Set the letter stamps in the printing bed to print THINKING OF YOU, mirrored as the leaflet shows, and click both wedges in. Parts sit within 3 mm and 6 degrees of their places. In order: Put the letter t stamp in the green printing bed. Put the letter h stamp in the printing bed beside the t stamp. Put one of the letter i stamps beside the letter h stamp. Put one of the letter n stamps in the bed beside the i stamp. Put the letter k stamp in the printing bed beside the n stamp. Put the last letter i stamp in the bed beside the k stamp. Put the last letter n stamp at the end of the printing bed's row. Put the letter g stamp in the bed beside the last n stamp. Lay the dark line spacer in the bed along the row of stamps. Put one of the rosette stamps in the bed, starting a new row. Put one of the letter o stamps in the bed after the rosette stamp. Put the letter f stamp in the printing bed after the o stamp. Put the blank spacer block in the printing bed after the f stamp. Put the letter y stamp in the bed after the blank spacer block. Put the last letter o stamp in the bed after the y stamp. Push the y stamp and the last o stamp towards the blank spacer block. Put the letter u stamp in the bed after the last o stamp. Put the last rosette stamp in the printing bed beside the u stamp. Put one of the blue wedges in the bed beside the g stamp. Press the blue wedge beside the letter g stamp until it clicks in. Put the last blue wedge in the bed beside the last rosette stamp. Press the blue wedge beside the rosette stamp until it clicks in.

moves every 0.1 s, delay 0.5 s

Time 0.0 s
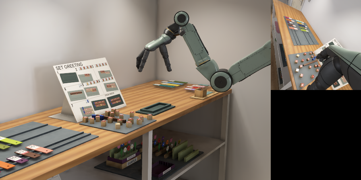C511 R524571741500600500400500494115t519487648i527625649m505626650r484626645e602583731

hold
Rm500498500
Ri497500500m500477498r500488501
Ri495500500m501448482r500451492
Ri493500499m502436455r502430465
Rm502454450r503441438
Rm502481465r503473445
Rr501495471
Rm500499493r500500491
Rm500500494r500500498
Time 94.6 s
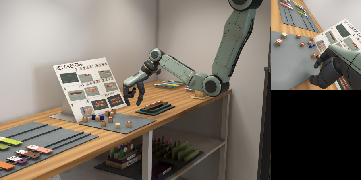C511 R497619764500600504400501494015t519532649i521580650m508552590r487548579e593587720

R489503487
hold
R500500500500500500500
hold
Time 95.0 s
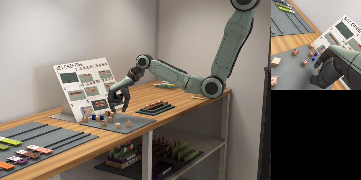C511 R480622743501600501403501525015t519532649i521580650m508552590r487548579e588587713

R499501500
R497504501500499500500
R494507502
R496509502500499500500
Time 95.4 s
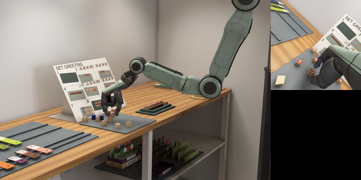C511 R474624737500600500406500534015t519532649i521580650m508552590r487548579e585586711

R498510501
R500510500
R500507500t500502500i500498500
Rt500505500i500494500
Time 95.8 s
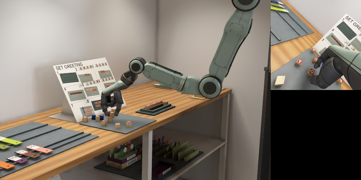C511 R473624737500600500406500534015t519532649i521580650m508552590r487548579e585586711

R500501500
Rt500504500i500495500
Rt500504500i500497500
Rt500502500i500496499
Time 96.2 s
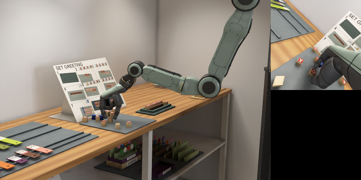C511 R472629737500600500406500533015t519532649i521580650m508552590r487548579e584586711

Rt500505499i501493498m500500497r500501497
Rm501500496r500500496
R500499500t500507498i501492498
R500494500t501507498m500500496r500500497
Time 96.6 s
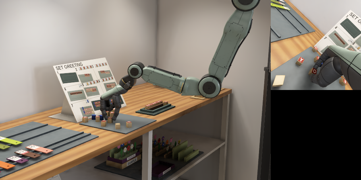C511 R472630737500600500406500533007t520537649i521574651m508552590r487548579e584586711

R500488500m500500496r500500497
R500481500i501493498m500500496r500500497
R501478501500501500500m500500496r500501497
R507484507500505500500
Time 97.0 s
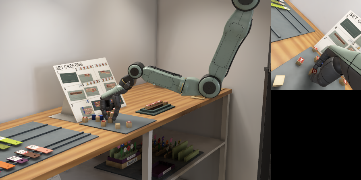C511 R472630737500600500406500533006t519537649i521573650m508552586r487549576e584586711

R514491516500511500500m500501497r500501498
R522494525500518500500
R528494532500523499500r500501498
R532494536500526499500
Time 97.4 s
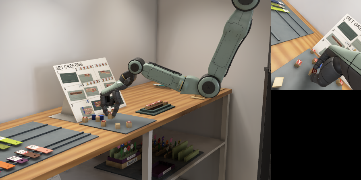C511 R472623737500600500406500533006t519538649i521572650m508552582r487549573e584586711

R533494538501527499500
R534496538501528499500
R534497539500528499500
R534498539500528499500
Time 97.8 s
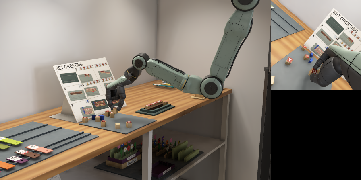C511 R480619746499600500415500553006t519538649i521572650m508554579r487550570e587587711

R533499539501528499500
R533500538501528499500
R534501538501527499500
R534503538501527499500
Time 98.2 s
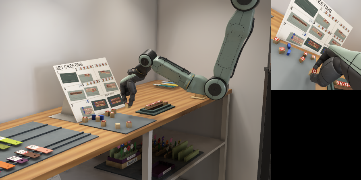C511 R495617762499600499444500583006t519538649i521572650m508554578r487551569e592588712

R533504538500528499500
R533505538500528499500
R533506539501528498500
R532507537501527498500
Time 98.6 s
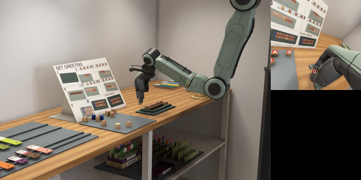C511 R510616779499600499483500599006t519538649i521572650m508554578r487551569e593588714

R530507535501525499500
R525506528500520499500
R518504520500514499500
R509502510501508499500
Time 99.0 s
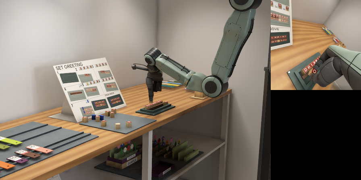C511 R526618795499600499525501597006t519538649i521572650m508554578r487551569e591587719

hold
hold
hold
R500501500
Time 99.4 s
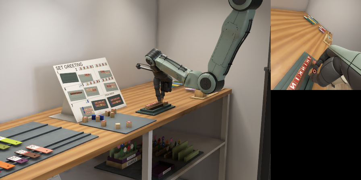C511 R538621809500600499556501583006t519538649i521572650m508554578r487551569e588585726

R500502502498500498500
R499504504495499493500
R497507505493499489500
R496510504493500489500
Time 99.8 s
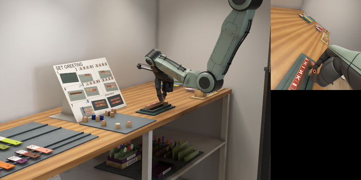C511 R539621810500600500560500580006t519538649i521572650m508554578r487551569e587584728

R496509502495500492500
R498506500
R499503500
R499501501500500500500
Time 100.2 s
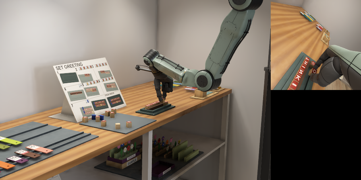C511 R540623811507600495559500581006t519538649i521572650m508554578r487551569e585583730

R499501501502500504500
R503504499507500511500
R506506496509500513500
R505506496506500510500
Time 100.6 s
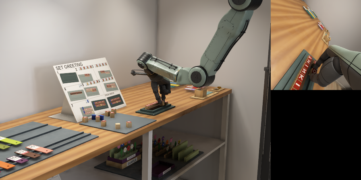C511 R539626812517598489559499581006t519538649i521572650m508554578r487551569e579579735

R503506498503500505500t501503499i501497499
R500505500t499500500i500499500
Rt500499500i500501500
hold
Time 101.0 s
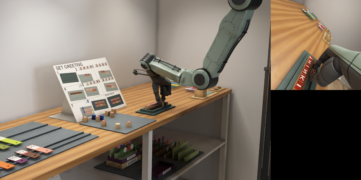C511 R539628812507600495559500581006t519538649i521572650m508554578r487551569e583581732

Rt501499500i500501500
Rt500499500i499502500
Rt500497500i499504500
hold
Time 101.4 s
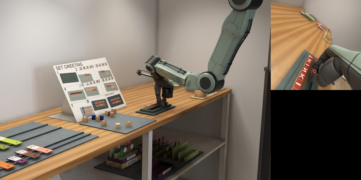C511 R539630812500600500559500581008t519537649i521573650m508554578r487551569e588584727

Rt500499500i500503500m500498504r500499505
Rm500499506r500499506
Rt500501500m500500506r500499506
Rr500499503
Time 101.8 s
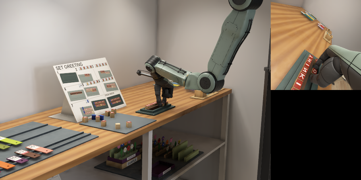C511 R539630811500600500559500581010t519535649i521575650m508554578r487551569e588584728

Rm500500502
R500499500i499501500
R501496500
R501492500
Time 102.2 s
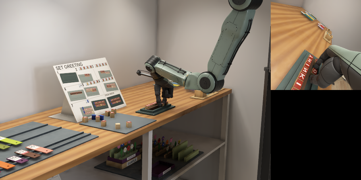C511 R539630811500600500559500581012t519534649i521578650m508552583r487550574e588584728

R500488500m500500502r500500502
R498486499500499500500t500499500i500501500m499500503
R494489496500494500500r500500503
R489494491500487500500m500500502
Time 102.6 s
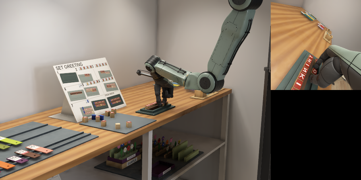C511 R539629811500600500559500581012t519534649i520578650m508552586r487549576e588584728

R483495485500481500500t500499500
R478494482500476500500
R475495480500473500500
R474495479500472500500
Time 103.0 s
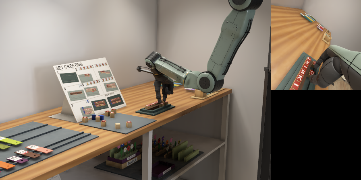C511 R539624811500600500558500582013t519534649i520579650m508552588r487549578e588584728

R474496479499471501500
R474496479499471501500
R474497479500471501500
R474497479500471501500
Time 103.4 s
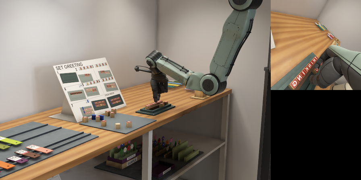C511 R530622805501600500529500596014t519533649i520580650m508552589r487549579e590586723

R474498479499472501500
R474499480499472501500
R474501480499471501500
R474501479499471501500
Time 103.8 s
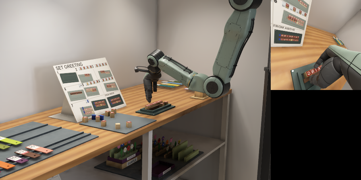C511 R519620796501600500485500599014t519533649i520580650m508552589r487549579e594588719

R473501479499471501500
R473502479499472501500
R473504479499472501500
R474504479499471501500
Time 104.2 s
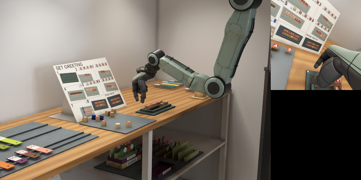C511 R507619787501600501444500583014t519533649i520580650m508552589r487549579e594588717

R474504479499471501500
R474505479499472501500
R474506480499473501500
R476506482499474501500
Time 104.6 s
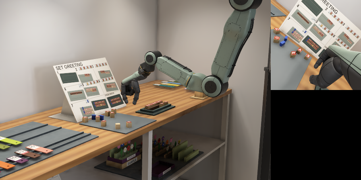C511 R494620777501600501414501551014t519533649i520580650m508552589r487549579e591587719

R482505486499480500500
R487503490499486500500
R494501494499493501500
R499500498
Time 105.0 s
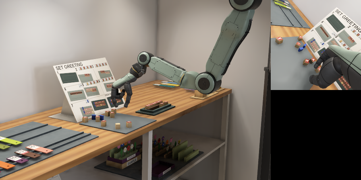C511 R483622768500600501400500509014t519533649i520580650m508552589r487549579e584584723

hold
hold
R496503498500499500500
R493506497
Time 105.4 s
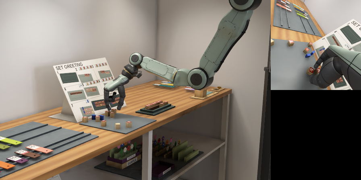C511 R475624763500600500402500481014t519533649i520580650m508552589r487549579e576580728

R495509498
R498510499
R500509500500500500500
R501507500t500502500i500497500
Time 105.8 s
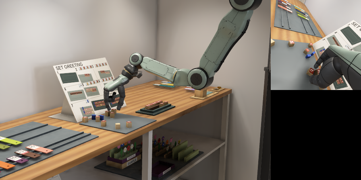C511 R475624762500600500402500481014t519533649i520580650m508552589r487549579e576580728

R500504500t500505500i500494500
Rt500505500i500494500
Rt500505500i501495500
Rt500502499i500496499
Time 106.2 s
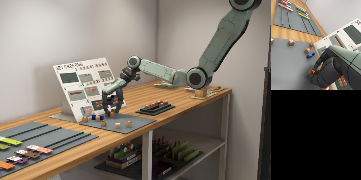C511 R473628762500600500402500480014t519533649i520580650m508552589r487549579e575579728

Rt501505499i501493498m500500498r500500498
R500499500t501506498i501493498m500500496r500500496
R500494500t501507498
R500487500m500500496r500500497
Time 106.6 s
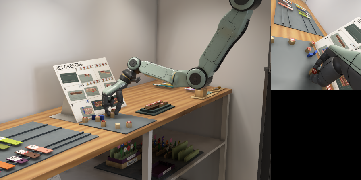C511 R473630762500600500402500480007t519537649i521574651m508552589r487549579e575579728

R500480500i501494498m500500496r500500497
R501478500500501500500m500500496r500500497
R505484503500506500500m500500496r500500497
R510493507500512500500m500500496r500501497
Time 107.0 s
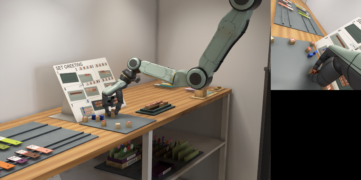C511 R473629762500600500402500480006t519538648i521573650m508552586r487549576e575579728

R516496511500518500500
R521495515500524499500
R524494516500527499500m500501499r500501499
R524494517500528500500
